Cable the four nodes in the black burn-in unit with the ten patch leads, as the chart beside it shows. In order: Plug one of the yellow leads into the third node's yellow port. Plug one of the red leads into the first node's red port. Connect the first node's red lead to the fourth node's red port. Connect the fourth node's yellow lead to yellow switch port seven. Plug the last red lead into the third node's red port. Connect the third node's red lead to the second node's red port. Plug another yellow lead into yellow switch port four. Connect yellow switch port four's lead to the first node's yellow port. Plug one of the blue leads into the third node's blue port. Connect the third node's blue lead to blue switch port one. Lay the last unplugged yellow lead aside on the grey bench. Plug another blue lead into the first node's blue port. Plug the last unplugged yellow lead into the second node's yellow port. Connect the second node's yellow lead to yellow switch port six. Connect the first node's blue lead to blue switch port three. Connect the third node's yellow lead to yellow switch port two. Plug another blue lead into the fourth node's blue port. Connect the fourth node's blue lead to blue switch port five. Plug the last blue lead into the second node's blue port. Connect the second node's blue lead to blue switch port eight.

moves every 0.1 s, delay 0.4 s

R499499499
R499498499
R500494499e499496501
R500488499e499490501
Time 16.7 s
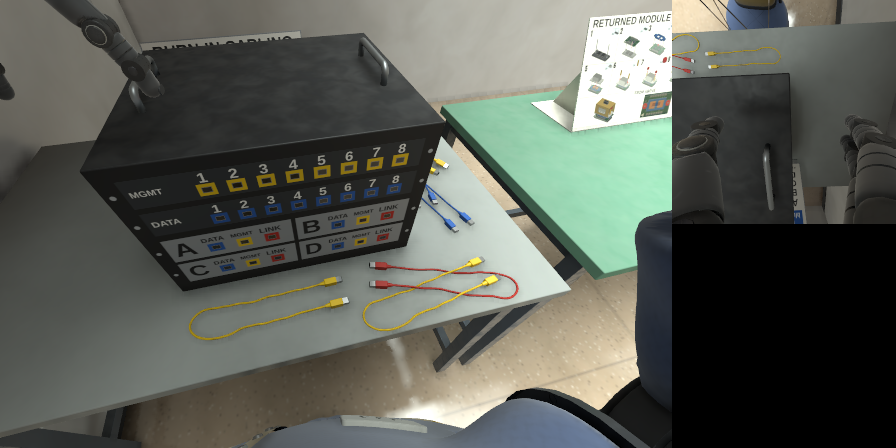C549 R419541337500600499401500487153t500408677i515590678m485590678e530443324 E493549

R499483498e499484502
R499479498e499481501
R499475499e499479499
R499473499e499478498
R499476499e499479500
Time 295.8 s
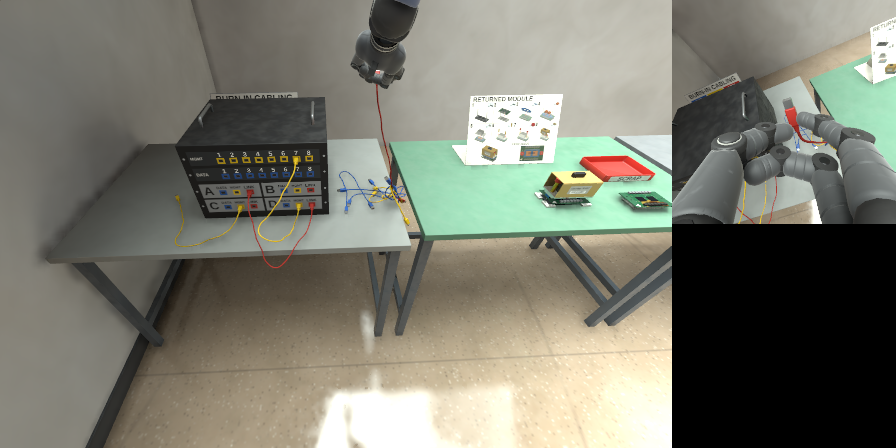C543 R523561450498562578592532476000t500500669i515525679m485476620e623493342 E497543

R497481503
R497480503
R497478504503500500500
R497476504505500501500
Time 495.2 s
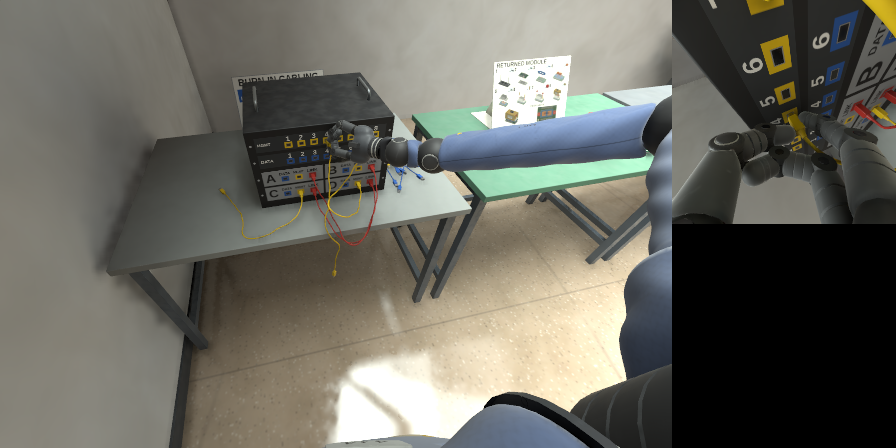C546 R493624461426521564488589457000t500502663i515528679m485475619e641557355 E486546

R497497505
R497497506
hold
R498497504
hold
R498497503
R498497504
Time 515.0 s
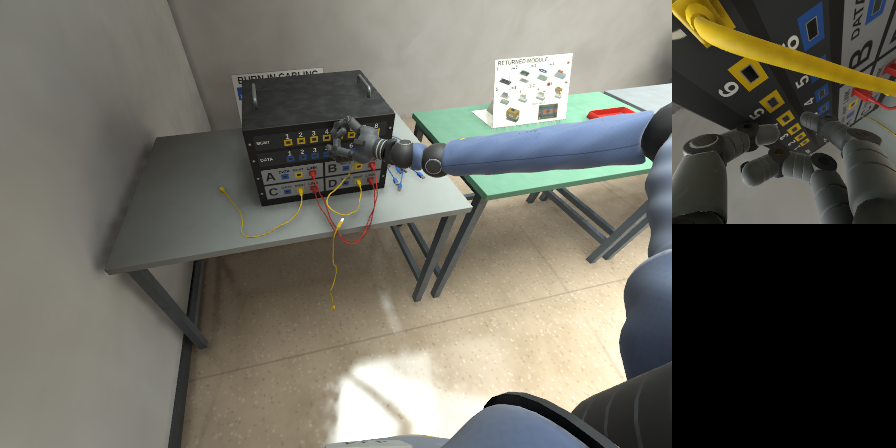C546 R495624461422515560472578444000t500484662i515530678m485475619e643560354 E486546

R517486447e531493469
R516487443499499500500e532496465
R517488440e533500461
R517489440e532499460
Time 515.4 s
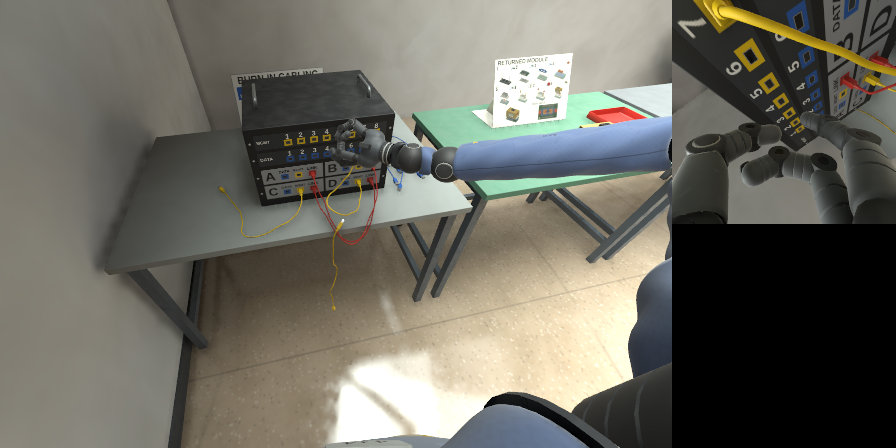C546 R499621449422516561472578444000t500485662i515530678m485475619e649559348 E486546

R517492440
R515492442
R514492446
R511494455
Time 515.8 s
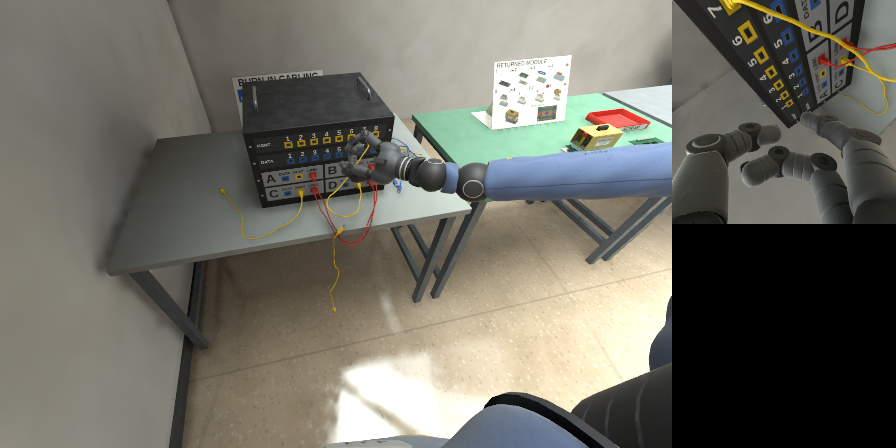C546 R507618426422516561472577443000t500485662i515530678m485475619e663559334 E486546

R509496467
R505498480499499500500
R501498491
hold
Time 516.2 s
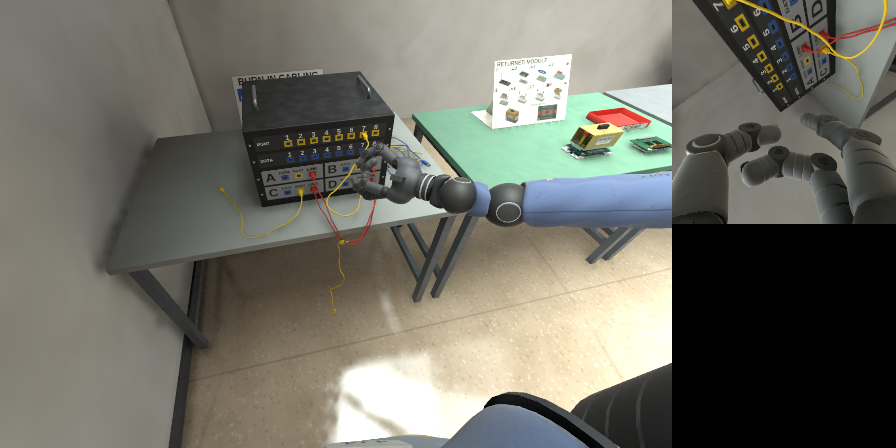C546 R513614403422516561472577443000t500485662i515530678m485475619e674559317 E486546

hold
hold
R499499499
R499503499e500502500
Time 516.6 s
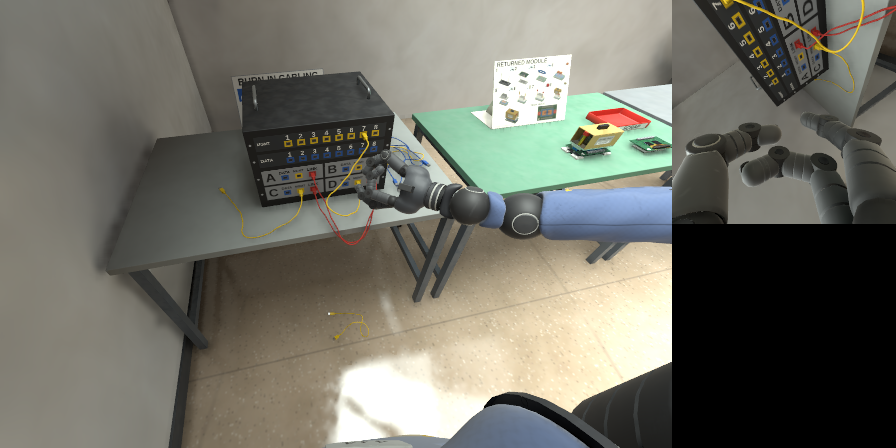C546 R516613396422517560472577442000t500485662i515530678m485475619e679559309 E486546

R499510498e501508499
R499517498e501518498
R499522499e502525497
R499526499e501527498
